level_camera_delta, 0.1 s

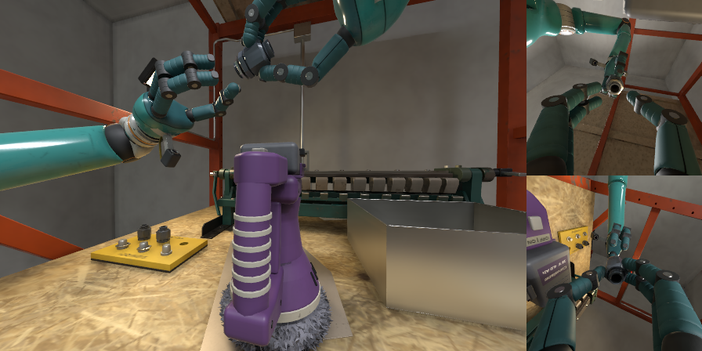R 1 -144 220, -86 30 41, -40 -90 -17, 21, tips 0 -19 145, 12 18 146, -12 19 146. L -61 -123 247, 87 -29 -40, 42 1 91, 35, tips 0 27 145, 12 -26 146, -12 -25 146. Base. Camera 1104, 0 1 100, 100 0 0

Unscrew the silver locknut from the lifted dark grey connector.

R499500500458515520485t500526488i500480492m500479491 L502498499542486481499t500500500i500500500m500500499 B500500500
